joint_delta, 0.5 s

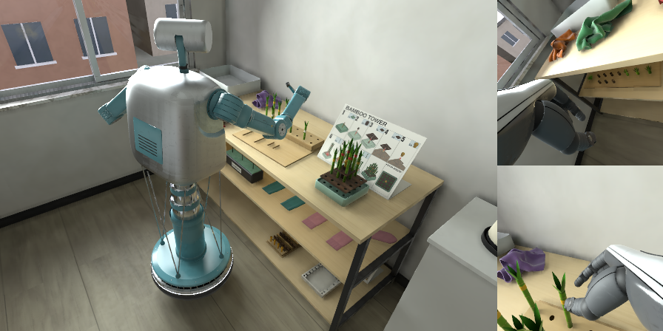R joints 58 11 -13 64 43 -62 31, 709 -137 175, 12 69 -71, 99 -16 0, 12, tips 15 28 124, 16 66 125, 6 44 74. L joints -29 39 36 129 29 -75 38, 325 500 58, 0 0 -100, -82 -57 0, 12, tips 15 -27 124, 15 -67 125, 6 -43 74. Torso joints 296. Base. Camera -726 -954 879, 65 50 -57, 62 -78 2

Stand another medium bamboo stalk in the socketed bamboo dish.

R505499435463519564522501t500499500i500501500m500500500 L500500500500500500500501t500500500i500501500m500500500 B500500500
